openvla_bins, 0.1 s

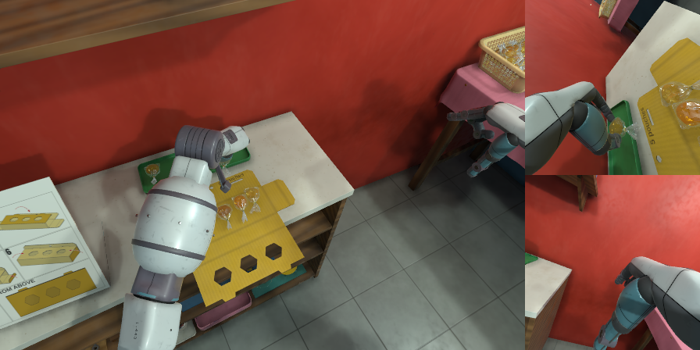R 470 -78 751, -25 26 93, -22 -95 20, 83, tips 21 -14 152, 22 126 154, 8 54 93. L -111 -59 918, -34 22 91, -70 58 -41, 15, tips 21 -34 153, 23 -83 154, 9 -54 85. Base. Camera 782, -1 -59 -81

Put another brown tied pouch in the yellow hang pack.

128 128 128 128 128 128 179 128 128 128 128 128 128 128 128 128 124 146 116 128 131 132 25 128 128 128 128 128 128 128 128 128 128 128 128
